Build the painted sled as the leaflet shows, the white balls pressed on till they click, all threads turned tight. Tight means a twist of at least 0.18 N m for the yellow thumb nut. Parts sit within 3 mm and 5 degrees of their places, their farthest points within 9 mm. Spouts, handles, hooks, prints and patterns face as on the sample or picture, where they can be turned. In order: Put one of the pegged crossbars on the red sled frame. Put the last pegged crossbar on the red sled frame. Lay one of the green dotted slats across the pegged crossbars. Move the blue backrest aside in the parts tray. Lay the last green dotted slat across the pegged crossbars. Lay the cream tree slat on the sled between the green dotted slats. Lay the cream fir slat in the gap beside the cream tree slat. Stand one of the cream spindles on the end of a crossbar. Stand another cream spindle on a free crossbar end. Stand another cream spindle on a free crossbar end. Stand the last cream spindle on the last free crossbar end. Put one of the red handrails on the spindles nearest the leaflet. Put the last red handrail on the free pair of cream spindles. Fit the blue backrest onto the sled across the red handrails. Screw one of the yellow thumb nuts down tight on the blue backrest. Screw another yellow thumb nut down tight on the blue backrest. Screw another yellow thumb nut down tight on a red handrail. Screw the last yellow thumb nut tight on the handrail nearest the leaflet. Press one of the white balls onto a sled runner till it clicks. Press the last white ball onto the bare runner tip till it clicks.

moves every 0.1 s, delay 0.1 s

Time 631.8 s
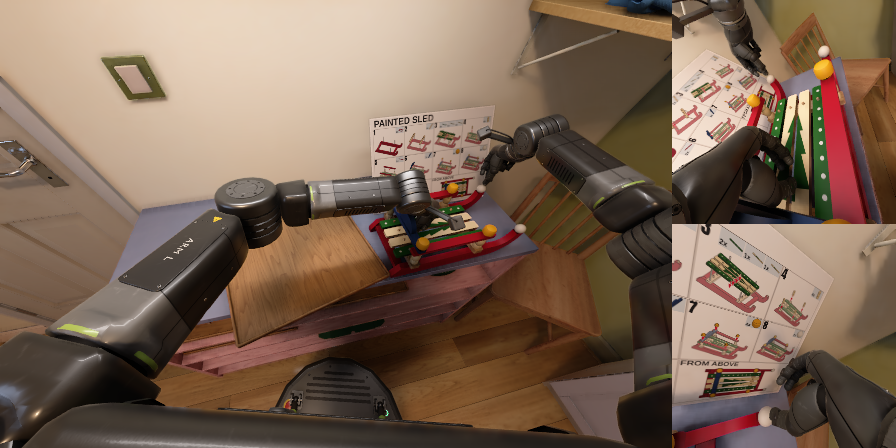C551 R615613391500600500538500592031t514523625i524570625m506570625r490540566l478539560e610562289 L556626349501600500429500430016t516468624i524438626m507437625r490460566l479461560e461570313 E503549

R499503500 Lm499500500
R498504499
R498504498 Lt504513502i500499499
R499505497t501501499
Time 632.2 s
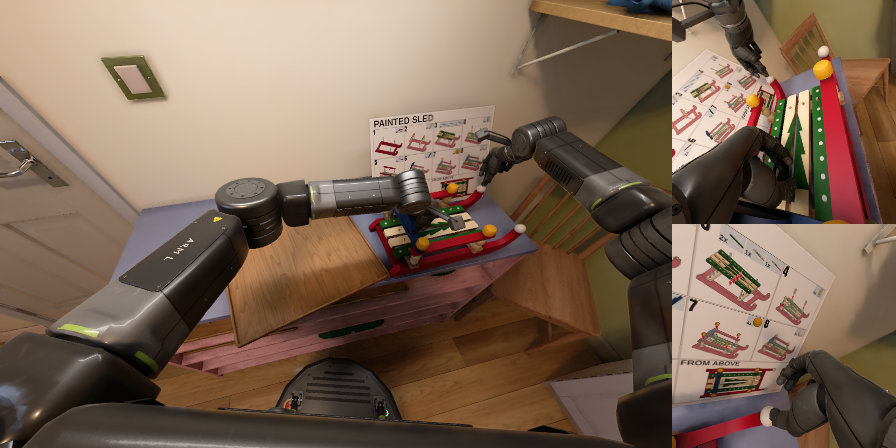C551 R614614391500600500539500592032t514523625i524570625m506570625r490540566l478539560e609563290 L556626349500600500429500430016t515469624i524438626m506437625r490460566l479461560e461570313 E503549

R499506497 Lm500501500
R499508497t501502499
R499509498 Li500500501
R499510498t502502500 L497516497
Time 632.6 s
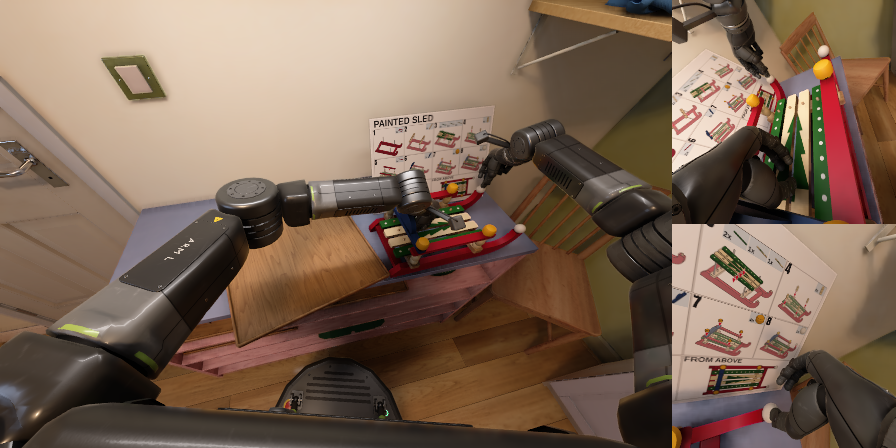C551 R614615390500600500539500592032t514523624i524570625m506570625r490540566l478539560e610564289 L556626349500600500429500430016t515468624i524437625m506438625r490460566l479461560e462570313 E503549

R499512497t502502501
R499514497 L497517497
R499516497
R499518497t503499501 Lt504512502
